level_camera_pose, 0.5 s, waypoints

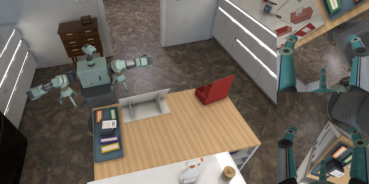R -672 1193 1087, 0 100 0, 98 0 21, 142, tips 0 -82 147, 70 41 147, -71 41 147. L -241 1169 1201, 0 100 0, -98 0 -22, 142, tips 0 82 146, 70 -41 147, -71 -41 147. Base. Camera 1370, -6 72 69, 100 8 0
R332798522500600500598500521142t500500500i500500500m500500500 L440792550500600500402500478142t500500500i500500500m500500500 B500500500

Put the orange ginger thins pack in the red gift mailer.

R343800519500600500598500520125t500512500i490494500m510494500 L440792550500600500402500478125t500488500i491506499m510506500
